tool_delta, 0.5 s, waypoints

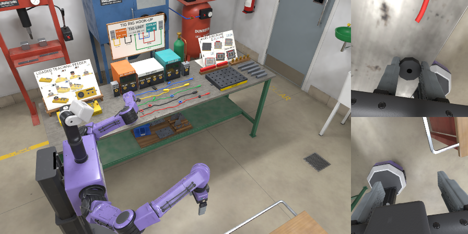R 103 1075 647, 0 100 0, 34 0 -94, 94. L -320 1320 1495, 0 100 0, 68 0 -73, 34. Base. Camera 2197, 0 65 76, 100 0 0

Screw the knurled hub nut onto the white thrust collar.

R500500500 L391369423500499460490 B500500500
